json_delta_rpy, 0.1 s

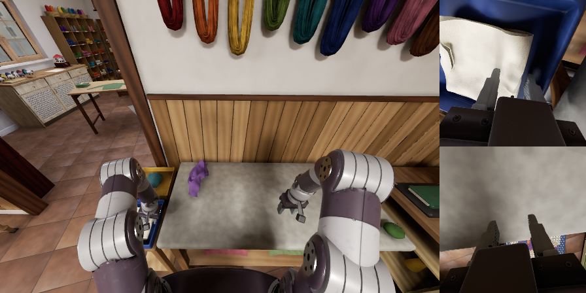R 386 -303 966, 8 1 -100, 0 -100 -1, 50. L 401 377 830, 1 27 -96, 0 -96 -27, 42. Base. Camera 39 11 1629, 78 0 -63, 0 -100 1

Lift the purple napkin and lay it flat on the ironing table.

{"left": {"position": {"x": -0.5, "y": 0.3, "z": 2.7}, "rotation": {"roll": -1.4, "pitch": 0.1, "yaw": 0.0}, "grip": 0.52}}
